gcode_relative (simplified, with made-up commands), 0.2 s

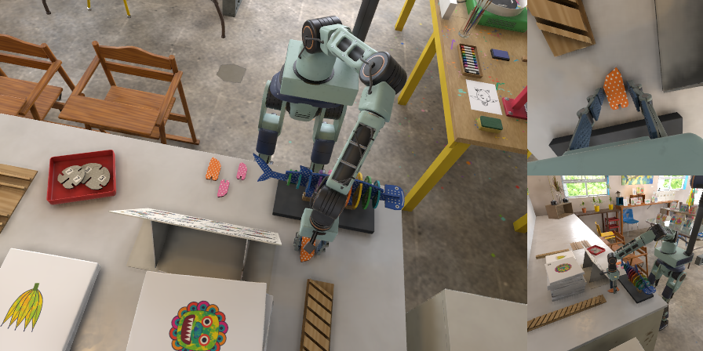R 639 66 22, 0 0 -100, -2 -100 0, 54. Base. Camera 1120 -94 1100, -55 -1 -83, -15 98 9

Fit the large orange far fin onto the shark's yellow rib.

G91 G1 X0.0 Y0.0 Z0.0 A0.0 B0.0 C0.0 S30.5
